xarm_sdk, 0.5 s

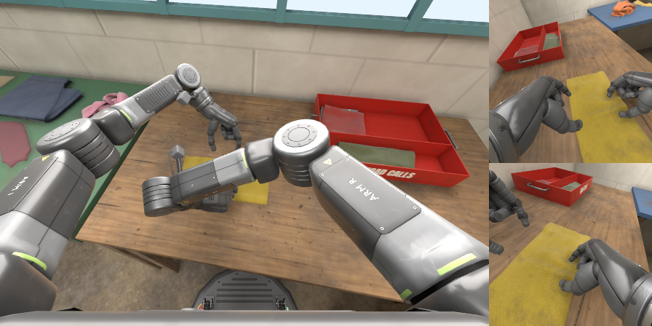R 378 69 815, 47 -2 -88, -4 -100 0, 29, tips 16 16 124, 15 76 125, 6 44 74, -10 41 65, -22 40 59. L 500 61 877, -42 -1 -91, -1 100 0, 39, tips 15 -9 125, 15 -84 126, 6 -43 74, -10 -40 66, -21 -39 60. Base. Head 0 52. Camera 88 2 1370, 58 0 -81, 0 -100 0
right.set_servo_cartesian([378.3, 69.5, 814.6, 179.8, -28.0, -2.3])
right.set_gripper_position(259)
right.move_thumb(16.0, 15.7, 124.3)
right.move_index(15.4, 76.3, 125.0)
right.move_middle(6.1, 43.6, 73.7)
right.move_ring(-9.7, 40.5, 65.2)
right.move_little(-21.6, 39.5, 59.1)
left.set_servo_cartesian([500.3, 60.8, 876.6, -179.8, -25.1, -179.3])
left.set_gripper_position(348)
left.move_thumb(14.7, -9.2, 124.6)
left.move_index(14.9, -83.8, 125.6)
left.move_middle(6.4, -43.3, 74.0)
left.move_ring(-9.6, -40.0, 66.0)
left.move_little(-21.0, -38.6, 59.9)
base.move(0.0, 0.0, 0.0)
head.move(0.1, 52.0)

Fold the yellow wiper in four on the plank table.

right.set_servo_cartesian([378.5, 69.3, 815.1, 179.7, -27.9, -2.2])
right.set_gripper_position(133)
right.move_thumb(15.2, 23.3, 124.0)
right.move_index(15.3, 70.6, 124.7)
right.move_middle(6.2, 43.5, 72.2)
right.move_ring(-9.6, 40.4, 63.7)
right.move_little(-21.0, 39.5, 57.6)
left.set_servo_cartesian([500.6, 61.0, 876.4, -179.8, -25.1, -179.3])
left.move_thumb(14.7, -9.0, 124.6)
left.move_index(14.9, -83.6, 125.6)
left.move_middle(6.4, -42.7, 73.5)
left.move_ring(-9.6, -39.9, 65.9)
left.move_little(-20.8, -38.6, 59.9)
base.move(0.0, 0.1, 0.0)
